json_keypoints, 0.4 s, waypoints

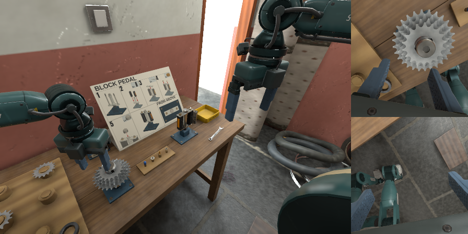R 335 -345 304, 0 0 -100, 0 -100 0, 110. L 462 55 150, 1 0 -100, -46 -89 -1, 57. Base. Camera 110 -37 509, 75 -34 -56, -41 -91 0
{"right": {"points": [335.1, -345.0, 423.7, 335.1, -279.9, 303.7, 335.0, -409.9, 303.6]}, "left": {"points": [460.1, 55.1, 270.1, 444.0, 20.7, 149.9, 479.5, 89.5, 150.4]}, "base": [0.0, 0.0, 0.000]}

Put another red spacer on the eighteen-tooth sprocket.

{"right": {"points": [335.0, -344.4, 424.0, 335.0, -279.4, 304.0, 334.9, -409.4, 304.0]}, "left": {"points": [415.2, 143.6, 262.0, 398.0, 109.6, 141.8, 434.1, 178.0, 142.2]}, "base": [-0.1, 0.1, 0.000]}
